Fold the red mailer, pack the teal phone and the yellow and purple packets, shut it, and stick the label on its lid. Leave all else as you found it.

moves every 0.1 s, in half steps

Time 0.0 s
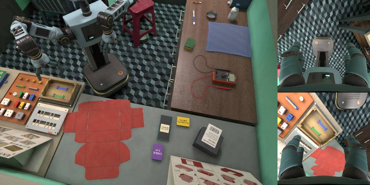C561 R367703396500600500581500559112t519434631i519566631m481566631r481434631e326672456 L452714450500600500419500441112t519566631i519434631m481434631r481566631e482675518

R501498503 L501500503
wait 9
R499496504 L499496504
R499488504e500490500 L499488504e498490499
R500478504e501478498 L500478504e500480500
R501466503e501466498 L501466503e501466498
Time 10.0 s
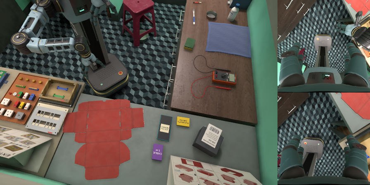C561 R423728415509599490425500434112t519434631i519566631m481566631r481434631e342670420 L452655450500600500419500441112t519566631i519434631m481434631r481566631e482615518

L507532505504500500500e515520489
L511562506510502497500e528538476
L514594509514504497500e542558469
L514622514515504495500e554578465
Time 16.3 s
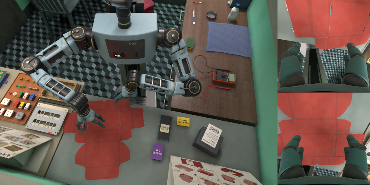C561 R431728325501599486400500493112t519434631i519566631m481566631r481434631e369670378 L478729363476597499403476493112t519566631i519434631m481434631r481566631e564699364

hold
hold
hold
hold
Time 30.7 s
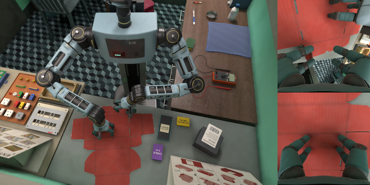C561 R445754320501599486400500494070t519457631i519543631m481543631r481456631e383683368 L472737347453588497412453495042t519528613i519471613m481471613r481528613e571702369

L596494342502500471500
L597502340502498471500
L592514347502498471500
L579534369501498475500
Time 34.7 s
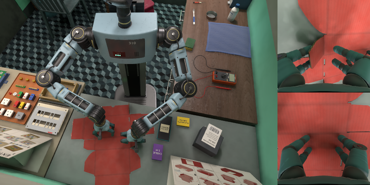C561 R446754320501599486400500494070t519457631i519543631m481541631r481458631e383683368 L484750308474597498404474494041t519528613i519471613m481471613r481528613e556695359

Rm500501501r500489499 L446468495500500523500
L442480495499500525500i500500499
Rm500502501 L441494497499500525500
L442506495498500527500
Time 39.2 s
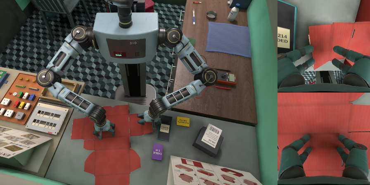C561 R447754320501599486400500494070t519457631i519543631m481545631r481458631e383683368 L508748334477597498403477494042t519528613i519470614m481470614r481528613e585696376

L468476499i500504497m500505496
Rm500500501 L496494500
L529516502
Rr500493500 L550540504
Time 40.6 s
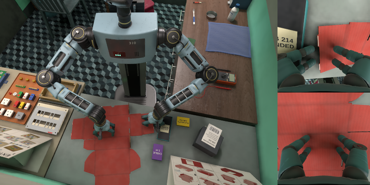C561 R446754320501599486400500494070t519457631i519543631m481543631r481456631e383683368 L514758335476597498403476494040t519528613i519473612m481473612r481528613e588697381

L487504501
L478502502501498503500i500498501
Rm500501502 L471502502m500498501
L472500500
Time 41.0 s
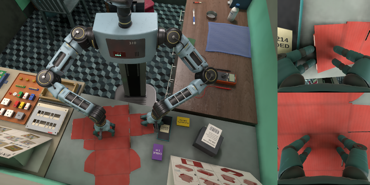C561 R446754320501599486400500494070t519457631i519543631m481544631r481456631e383683368 L512758335476597498403476493040t519528613i519472612m481472612r481528613e587697380

Rr500496501 L481496499i500498502
L487490500500500500500
L492484499i500498501m500498501
L492478499501500498500i500499500
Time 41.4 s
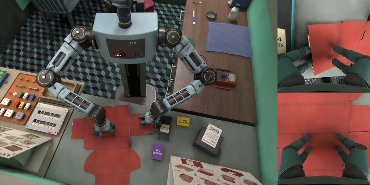C561 R446754320500599486400500494070t519457631i519543631m481544631r481457631e383683368 L509757335476597498403476493042t519528613i519470614m481471613r481528613e585698378

Rm500500501 L490476498500500494500i500501499
L486476497500500489500
L482476497501500485500m500500499
L479478499503500482500i500501499m500501499
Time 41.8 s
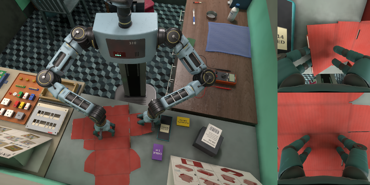C561 R446754320501599486400500494070t519457631i519543631m481544631r481457631e383683368 L508753335480598499402480493041t519528613i519471613m481470614r481528613e583697375

L477478498501500479500
Rr500496501 L475480497501500479500
L475482497501500481500
L477486498502500484500
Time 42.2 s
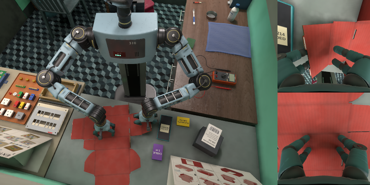C561 R446754320501599486400500494070t519457631i519543631m481544631r481456631e383683368 L504749335492600500401492493041t519528613i519471613m481471613r481528613e576697369

hold
L492496499500500494500
hold
Rm500499500
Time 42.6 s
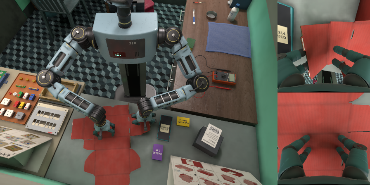C561 R446754320501599486400500494070t519457631i519543631m481544631r481456631e383683368 L503748334496600500400496493041t519528613i519471613m481471613r481528613e573697367

hold
Lm500501499
L489500500500500506500
Rr500497501 L481496499499500515500
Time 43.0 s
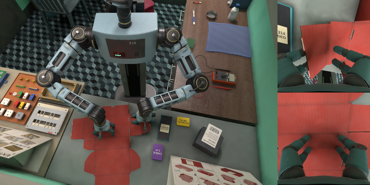C561 R446754320501599486400501494070t519457631i519543631m481543631r481456631e383683368 L502748334496600500400496493041t519528613i519471613m481472613r481528613e573697367

L473494498499500521500
L469492497498500523500
L465494497498500523500
L463498497498500523500
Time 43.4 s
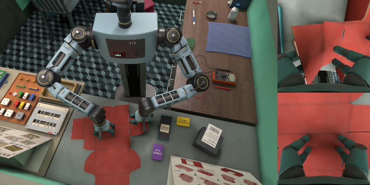C561 R446754320501599486400501494070t519457631i519543631m481544631r481456631e383683368 L498747334485599499401485493041t519528613i519471613m481472613r481528613e574698369

Rm500499502 L462502499500500517500
L463506497500500511500
L460510498
L460514500
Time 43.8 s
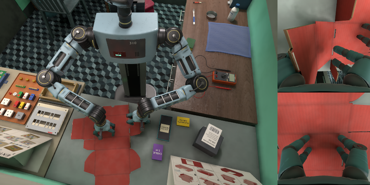C561 R447754320501599486400500494070t519457631i519543631m481545631r481457631e383683368 L492747334476597499403476493041t519528613i519471613m481471613r481528613e572699368

L464514499
Rm500498501r500496500 L473514498
L484510498
L492506499
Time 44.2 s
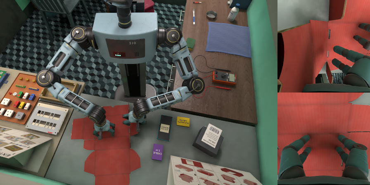C561 R446754320501599486400500494070t519457631i519543631m481543631r481456631e383683368 L487749333476597499403475493041t519528613i519472612m481472612r481528613e569701367

Lm500500501
Rr500498501 Lm500499501
hold
hold
Rm500498501 L519492501i500499501
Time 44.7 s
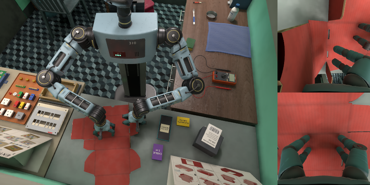C561 R446754320501599486400500494070t519457631i519543631m481544631r481456631e383683368 L487749333475597498403475493041t519528613i519472612m481471613r481528613e569701367

L539480504
L555468506
L563462509
L563460515i500501500
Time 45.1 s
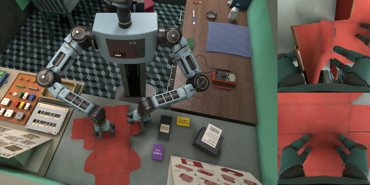C561 R446754320501599486400500494070t519457631i519543631m481543631r481456631e383683368 L494745334475597498403475493042t519528613i519471613m481471613r481528613e576698370

L564460522
L562458528
R499516502r500499501 L563456532
R499488502 L563456532
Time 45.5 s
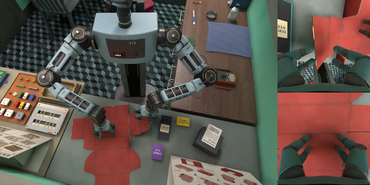C561 R446754320501599486400500494070t519457631i519543631m481543631r481456631e383683368 L505737339475597498403475493041t519528613i519471613m481471613r481528613e585693375

R503458503 L559458531
R522440504r500499500 L540470524
R548438508m500501499r500501499 L522482517
R574460508e548486464
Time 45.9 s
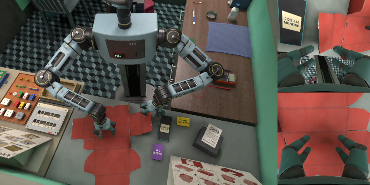C561 R449746320501599485400500494070t519457631i519543631m481542632r481455632e383681367 L513732342476597498403475493041t519528613i519472613m481471613r481528613e592689381

R591482509
R598496507500498500500r500501500
R599502509
R595508510
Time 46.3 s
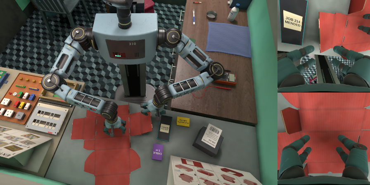C561 R465744321501599486400500494070t519457631i519543631m481543631r481457631e395681360 L513732342476597499403476493041t519528613i519472613m481471613r481528613e592689381

R584516510
R557532507
R528546504
R508556501
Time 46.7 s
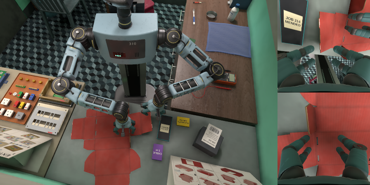C561 R476749322501599486400500494070t519457631i519543631m481543631r481457631e405684358 L513732343476597499403476493041t519528613i519472613m481471613r481528613e592689381

R499556502
R497540501
hold
hold
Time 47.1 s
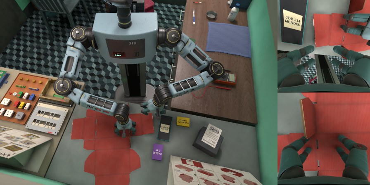C561 R477754322501599485400500493070t519457631i519543631m481544630r481457631e406686358 L513732343476597498403476493041t519528613i519472613m481471613r481528613e592689381

hold
Rm500499501
R497520503m500499502
L499520502
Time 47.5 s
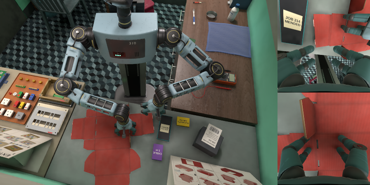C561 R477754322501599486400500493070t519457631i519543631m481544630r481457630e406686358 L513732343476597498403476493041t519528613i519472613m481471613r481528613e592689380

L499556504
Rr500500502 L500590506
L499606508
Rm500498502 L500602506498502499500
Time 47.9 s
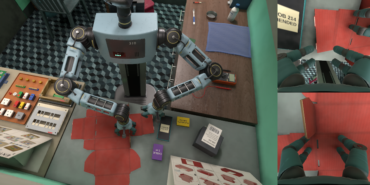C561 R477754322501599486400500493070t519457631i519543631m481544631r481457631e406686358 L513746344476597499403476493041t519528613i519472613m481471613r481528613e592693383

L500592504
Rr500499501 L495570502
L487544501
L477522500
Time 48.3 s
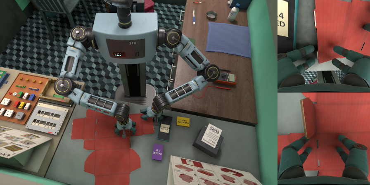C561 R477754322501599486400500493070t519457631i519543631m481544631r481457631e406686358 L512758344476597498403476494041t519528613i519472613m481471613r481528613e591697384

L473508498
L473500498i500499500
Rm500497501 L479496499
L484490498
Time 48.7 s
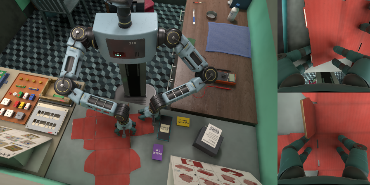C561 R477754322501599486400500493070t519457631i519543631m481544631r481457631e406686358 L509758344476597498403476494041t519528613i519471613m481472613r481528613e588699382

L487482500
L489478500500500500500
Rr500499501 L487476500500500496500
L485476499501500492500
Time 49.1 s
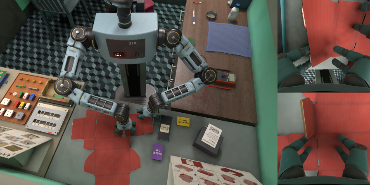C561 R477754322501599486400500493070t519457631i519543631m481544631r481457631e406686358 L507754344477597498403477494041t519528613i519471613m481471613r481528613e587699381

L480474497500500487500
L475476497501500485500m500501499
L473478498501500485500
L475482499500500487500i500501499
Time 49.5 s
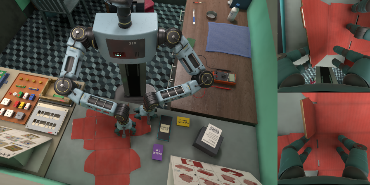C561 R477754322501599486400500493070t519457631i519543631m481544631r481457631e406686358 L503750344485599499401485494042t519528613i519471613m481471613r481528613e582699376

Rr500498501 L484488498501500492500
Rr500498500
Rm500497500
hold
Rm500497501 Li500501499m500501499
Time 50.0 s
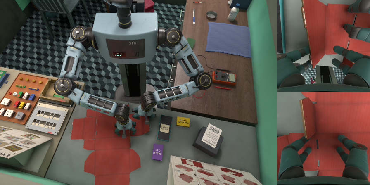C561 R477754322501599486400500493070t519457631i519543631m481544631r481457631e406686358 L502749343487599499401487494041t519528613i519471613m481471613r481528613e579699373

L496498500
L487492501499500502500
Rr500499501 L476486502500500506500
Rm500496501 L466484500500500511500
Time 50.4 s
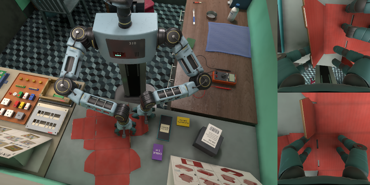C561 R477754322501599486400500493070t519457631i519543631m481544631r481457631e406686358 L501749343486599499401486494041t519528613i519472613m481472612r481528613e578699373

L462484499499500515500
L460488498499498515500
Rm500496502r500499502 L462492499499498515500
L465496497500500513500
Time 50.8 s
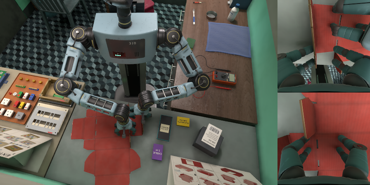C561 R477754322501599486400500493070t519457631i519543631m481543631r481456631e406686358 L495746343479598498402479493040t519528613i519472612m481472612r481528613e577700372

R497520503499500497500 L468500499500500513500
R495518502499500487500 L475500499498500510500m500500501
R493512502499500474500 L483502500499500508500
R490508503500500461500r500499500 L485502499500500506500
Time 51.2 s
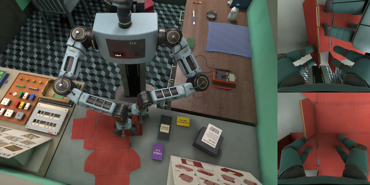C561 R477753322505599487400504493070t519457631i519543631m481544631r481456632e404686359 L490746343472596498404472494040t519528613i519472612m481472613r481528613e575702372

R489506502500500455500 L484504498500500506500i500499501
R489506502501500453500r500501499 L482506497
R489508502500500455500 L479508499m500499500
R493510502501500464500 L479512499i500499501
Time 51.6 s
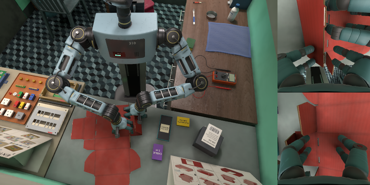C561 R475751322526596488404525493070t519457631i519543631m481542631r481457632e393688363 L487746343469595498405469494041t519528613i519472613m481471613r481528613e574703372

R497512501500500472500 L481512499
L487510500
R504516501499502487500m500499502
Rm500500502 Lm500501500
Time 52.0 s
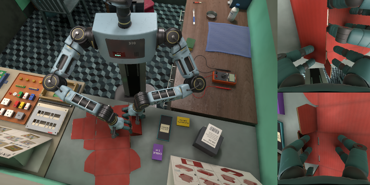C561 R474750322534593488406533493070t519457631i519543631m481541631r481459632e390688366 L485748343470595498405470494041t519528613i519471613m481471613r481528613e572703371

Rm500501502r500497499 Lm500501499
hold
Rm500502502r500496499
R503494503r500495500 L511478500
